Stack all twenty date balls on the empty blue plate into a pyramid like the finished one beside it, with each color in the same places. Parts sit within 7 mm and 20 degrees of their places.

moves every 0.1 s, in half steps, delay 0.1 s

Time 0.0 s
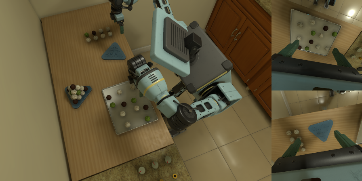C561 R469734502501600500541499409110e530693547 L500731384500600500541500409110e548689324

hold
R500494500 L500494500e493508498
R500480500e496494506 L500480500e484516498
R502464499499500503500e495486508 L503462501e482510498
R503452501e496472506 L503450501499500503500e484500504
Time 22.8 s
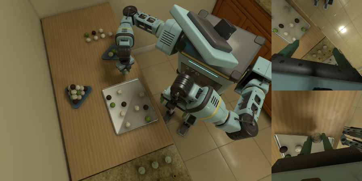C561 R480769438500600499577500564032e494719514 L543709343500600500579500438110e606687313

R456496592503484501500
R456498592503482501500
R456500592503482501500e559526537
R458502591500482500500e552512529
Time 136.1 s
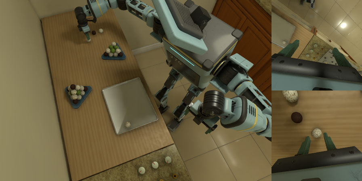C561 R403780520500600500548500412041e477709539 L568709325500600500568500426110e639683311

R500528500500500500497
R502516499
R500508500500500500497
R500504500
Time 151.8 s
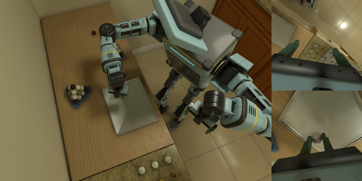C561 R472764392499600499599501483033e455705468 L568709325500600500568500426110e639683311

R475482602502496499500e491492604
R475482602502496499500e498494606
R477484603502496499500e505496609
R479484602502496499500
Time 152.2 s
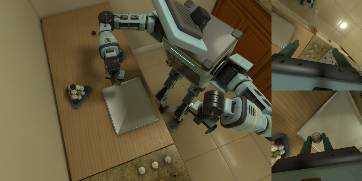C561 R467760415500600499599500487033e455704492 L568709325500600500568500426110e639683311

R480486604502496499500
R480488604500496500500
R482490603500496500500
R483492605502496499500
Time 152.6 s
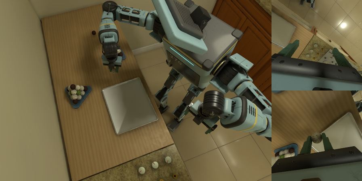C561 R463757435500600499599500489033e461705515 L568709325500600500568500426110e639682311

R484492605502496499500
R486492604500496500500
R487496606502496499500
R490498607502496499500
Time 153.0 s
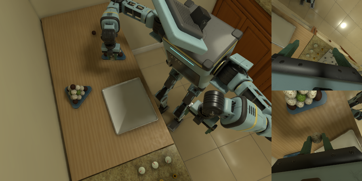C561 R459756461500600500600500493033e474707536 L568709325500600500568500426110e639682311

R491502606
R491504606500496500500e583518571
R493508599e580520559
R495512588502496499500e572514547
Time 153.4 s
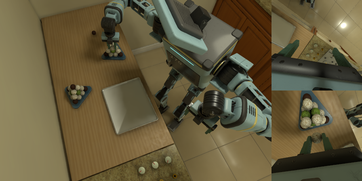C561 R458756481500600499600500495033e493710552 L568709325500600500568500426110e639683311

R496512568503496501500e555508532
R497510548
R497506525
hold
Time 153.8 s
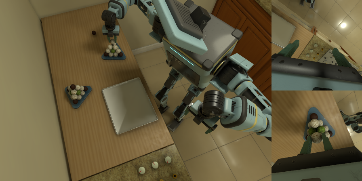C561 R457759494500600500600500497033e502711557 L568709325500600500568500426110e639683311

R500500500
hold
R500504500
R500520500
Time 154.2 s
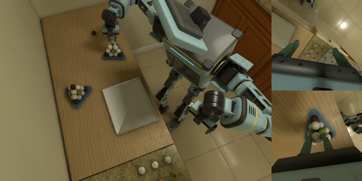C561 R457759494499600500600501497033e502711557 L568709325500600500568500426110e639683311

R502538499500498500500
R502536499
R500526500
R500516500
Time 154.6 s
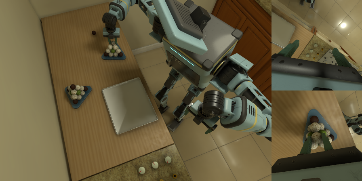C561 R457766494500600500600500498033e502710557 L568709325500600500568500426110e639683311

R500510500
R500504500
R500502500500500500511
hold
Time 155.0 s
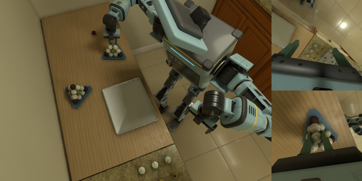C561 R457767494500600500600500498039e502710557 L568709325500600500568500426110e639682311

hold
hold
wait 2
R498478501
R494456507e499506498
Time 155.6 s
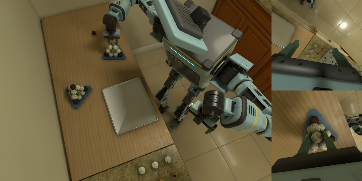C561 R457766494500600500600500498044e502710557 L568709325500600500568500426110e639683311

R474456527e502508499
R452470548e505504502
R440490562e503500501
R434506568e497498499
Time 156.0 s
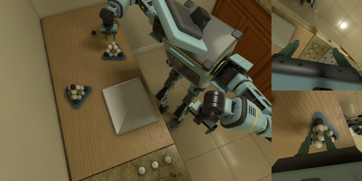C561 R450759501500600500600500498044e503711558 L568709325500600500568500426110e639683311

R432520569e492496497
R434526568502500499500e490498495
R433528566e481500490
R433532566e476500488
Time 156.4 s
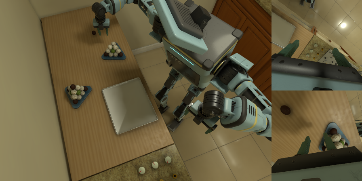C561 R433764518501600500600499498044e500711556 L568709325500600500568500426110e639683311

R433534566e473498487
R435532566e468496482
R439534560e469498480
R447534552
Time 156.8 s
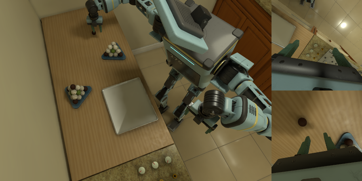C561 R419771532501600500600499498044e493710552 L568710325500600500568500426110e639683311

R456524542
R469518531
R485510516
R495504504
